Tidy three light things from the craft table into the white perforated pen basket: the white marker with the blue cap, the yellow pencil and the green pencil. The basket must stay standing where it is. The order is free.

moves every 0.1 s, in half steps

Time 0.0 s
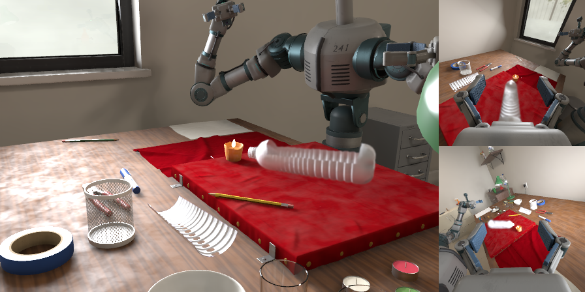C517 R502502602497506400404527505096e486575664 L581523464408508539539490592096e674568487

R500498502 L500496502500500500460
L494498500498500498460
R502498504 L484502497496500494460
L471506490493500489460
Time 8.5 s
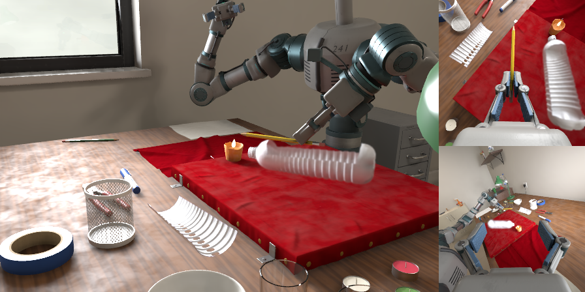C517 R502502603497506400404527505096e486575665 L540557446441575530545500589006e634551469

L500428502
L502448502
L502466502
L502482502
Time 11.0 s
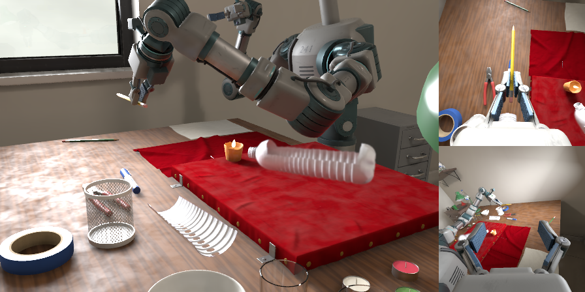C517 R501502632448506415419527552096e517575694 L456547478464575555583500555006e546545452

hold
hold
hold
L502492496498500504500
L501484492493500508500
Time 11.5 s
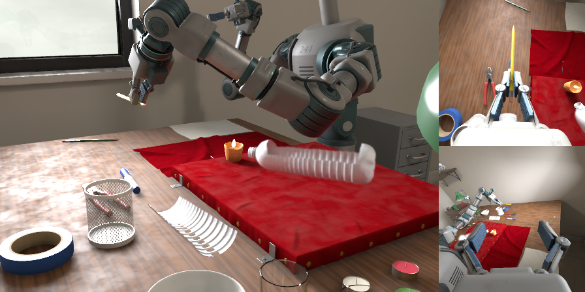C517 R501502632448506415419527552096e517575694 L456546477463575554583501555006e546545451

L499474484489502513500
L498468478485504519500
L498462470478504522500
L497456464474502524500
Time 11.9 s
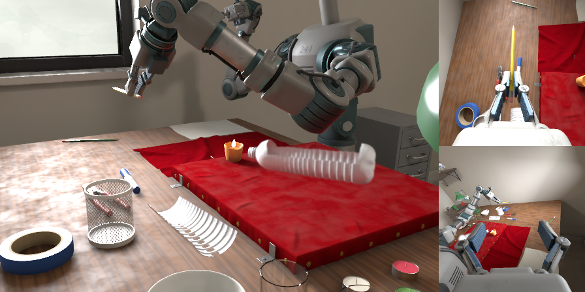C517 R501502632448506415419527552096e517575694 L455540472454576546584519552006e547543450

L497458464472502524500
L497462464468504522500
L495466462466504520500
L495466462467504518500
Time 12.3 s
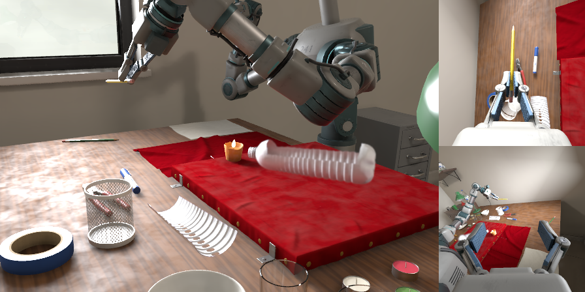C517 R501502632448506415419527552096e517575694 L454532464443576530580543542006e549539449

L497470464465504513500
L497474464465504511500
L497478462463504507500
L497480462464504505500
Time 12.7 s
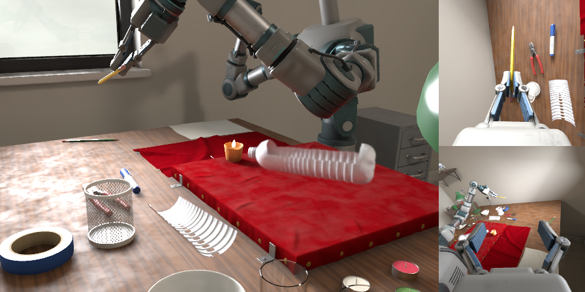C517 R501502632448506415419527552096e517575694 L453527455437577511577559525006e550535448

L497482464464504503500
L497488462462504501500
L497490462462506497500
L499494462464504493500
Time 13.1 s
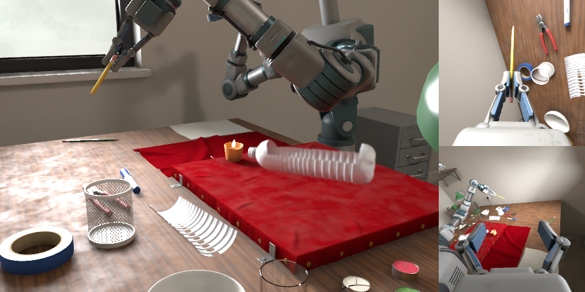C517 R501502632448506415419527552096e517575694 L452525446437577492577563504006e549532449

L499498464465504491500
L499500462465504489500
L499502462465504487500
L499506462467506484500
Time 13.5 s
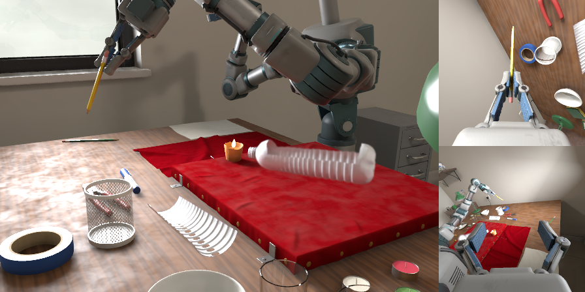C517 R501502632448506415419527552096e517575694 L451525437443578473582555485006e547529450

L499510462469506482500
L499514464469506480500
L499516462470504476500
L499520462474504474500
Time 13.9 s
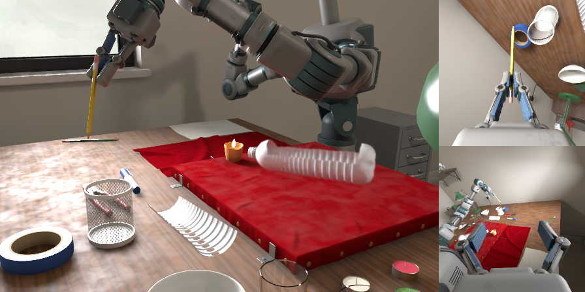C517 R501502632448506415419527552096e517575694 L450529428455578457589535470006e544527452

L499524464476506472500
L499526464478506472500
L500524468482506475500
L502520472486504477500
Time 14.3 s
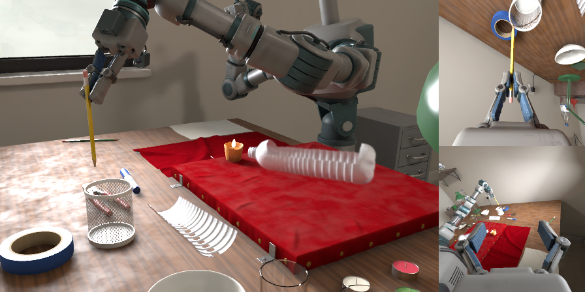C517 R501502632448506415419527552096e517575694 L449535420469579447592511462006e539526455

L501514480491502483500
L501508490495502490500
L502502496
hold
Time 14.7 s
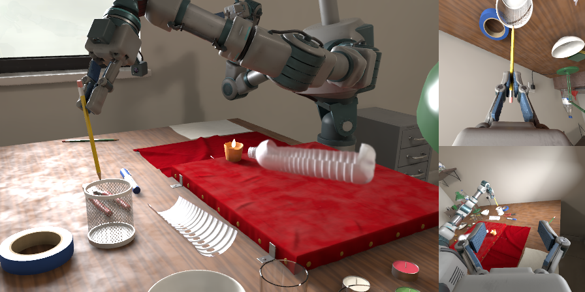C517 R501502632448506415419527552096e517575694 L449538417476579443592500461006e536525457

hold
L502498502
hold
hold
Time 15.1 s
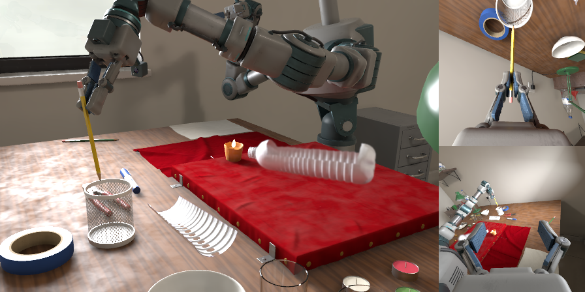C517 R501502632448506415419527552096e517575694 L449538417475579443592500461006e537525457

L502496502
L502496504
hold
hold
hold
